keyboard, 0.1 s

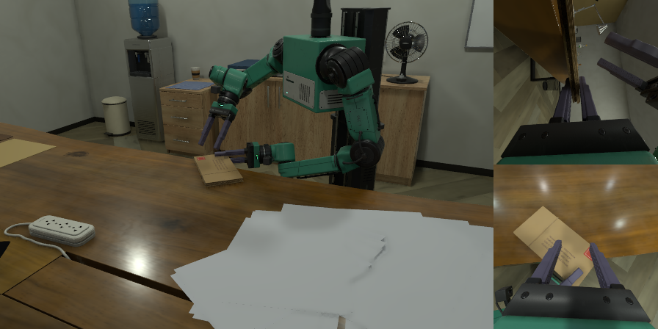R -128 412 1179, -39 77 -51, -79 1 61, 56. L -106 478 1226, -99 0 -15, 0 -100 0, 13. Camera 485, -1 38 92, 100 2 0

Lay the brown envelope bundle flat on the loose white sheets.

R> a13 r8 w15 k1 e2 j1 L> r1 w1 x13
